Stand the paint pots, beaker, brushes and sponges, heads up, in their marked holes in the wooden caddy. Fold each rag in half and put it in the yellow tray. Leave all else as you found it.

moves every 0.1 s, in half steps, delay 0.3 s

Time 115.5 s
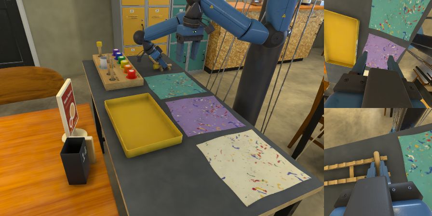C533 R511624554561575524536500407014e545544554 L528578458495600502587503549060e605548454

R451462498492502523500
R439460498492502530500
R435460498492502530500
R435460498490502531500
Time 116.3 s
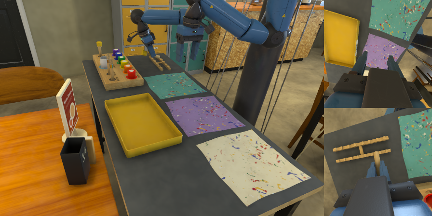C533 R491608553533593514534502406014e550546556 L528578458495600502587503549060e605548454

R435470498491502533500
R437474499489502534500
R440478500489502534500
R440480500491502533500
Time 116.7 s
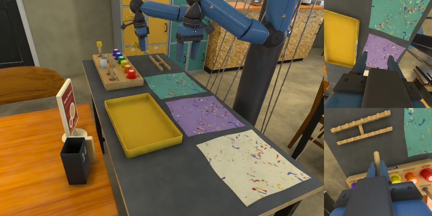C533 R476601553509599506531503405014e550546557 L528578458495600502587503549060e605548454

R439482498491502533500
R439482498491502533500
R440486500491502533500
R438488500489502534500
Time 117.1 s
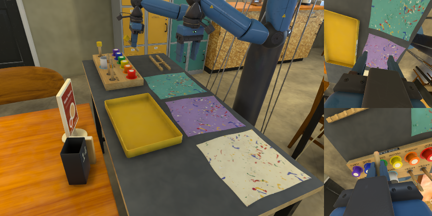C533 R462596553485599499529503404014e550546558 L528578458495600502587503549060e605548454

R440490500489502534500
R440492500489504534500
R441494501491504533500
R440496500491502533500
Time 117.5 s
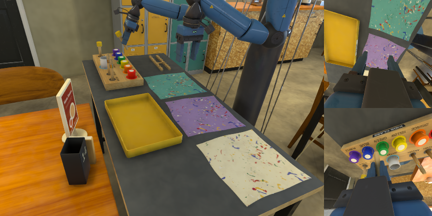C533 R448593553461592492526503404014e551546558 L528578458495600502587503549060e605548454

R430500498490502531500
R421504499492502530500
R426514498493502525500
R437522499494502517500
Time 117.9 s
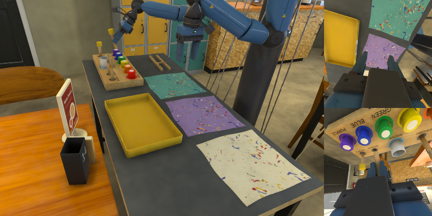C533 R434592552439578486524501403014e550546559 L528578458495600502587503549060e605548454

R458530499497502511500
R478536498
R492540498
R500540500
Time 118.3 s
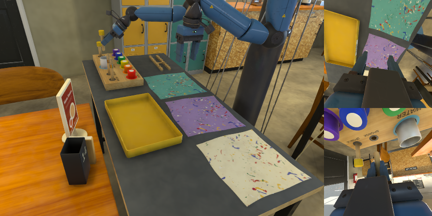C533 R419595552427567484522500402014e542543560 L528578458495600502587503549060e605548454

R503536501
R500526500
R500514500
hold
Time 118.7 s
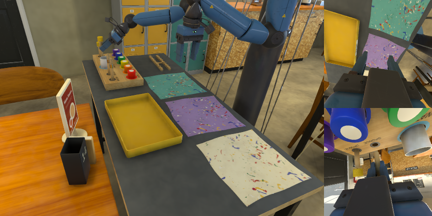C533 R417604552427566484522500402014e537541560 L528578458495600502587503549060e605548454

hold
hold
hold
hold
R500504500
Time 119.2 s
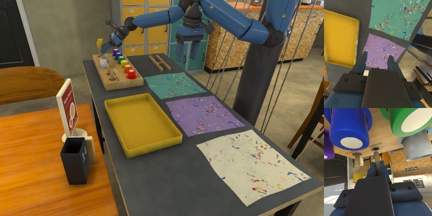C533 R417607552427566484522500402014e535541560 L528578458495600502587503549060e605548454

R500508500498500501500
R500510500
R500510500
R500510500
R500510500
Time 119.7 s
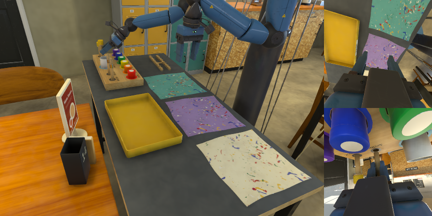C533 R417608552426566484522500402014e535541560 L528578458495600502587503549060e605548454

R500510500
R500510500
R502512499
R502510499
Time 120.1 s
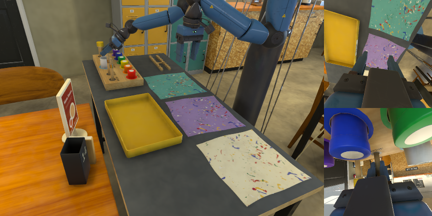C533 R417611552426566484522500402014e534540560 L528578458495600502587503549060e605548454

R500510500
R500510500
R500510500
hold
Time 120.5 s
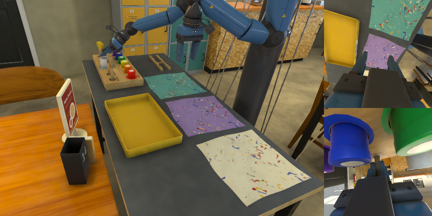C533 R417613552426566484522500402014e532539560 L528578458495600502587503549060e605548454

hold
hold
R502500499500500500522
hold
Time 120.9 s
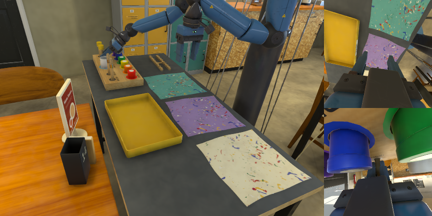C533 R417615552426566484522500402014e531539560 L528578458495600502587503549060e605548454

hold
hold
hold
hold
hold
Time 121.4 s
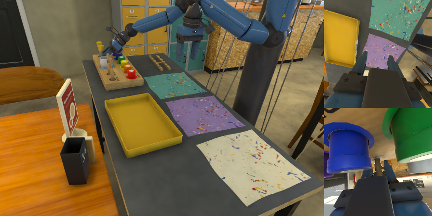C533 R417615552426566484522500402036e531539560 L528578458495600502587503549060e605548454

hold
hold
hold
R511486503
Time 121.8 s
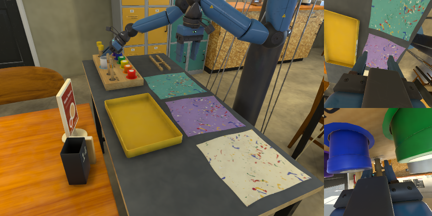C533 R417615552426566484522500402036e531539560 L528578458495600502587503549060e605548454

R524472505500498500500
R540456505504494500500
R548446503507490501500
R539458492514484501500
R526476481522476502500
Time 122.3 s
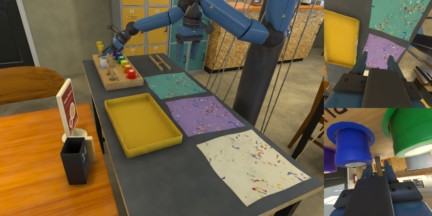C533 R420612552427566483522500402036e536541560 L528578458496600502587503549060e605548454

R518486476523472501500
R517486477523470501500
R518486478523470501500
R520486479523470501500
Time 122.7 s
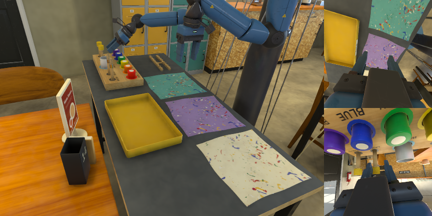C533 R428603551428567482534511407036e548545559 L529578458495600502587503549060e605548454

R521484477523470501500
R521486477523470501500
R520490479522470502500
R521492481522470502500
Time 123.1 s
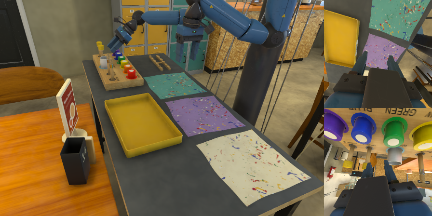C533 R432600546433571478554527420036e551546559 L528578458496600502587503549060e605548454

R521492481522470502500
R521492481522470502500
R521494481522470502500
R521496481522470502500
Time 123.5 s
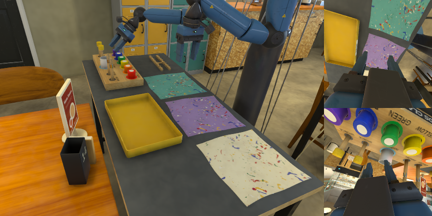C533 R437598541437574476570540441036e554547558 L528578458495600502587503549060e605548454

R522496483520470503500
R522496483520468503520
R522498483520468503500
R523498484520468503500
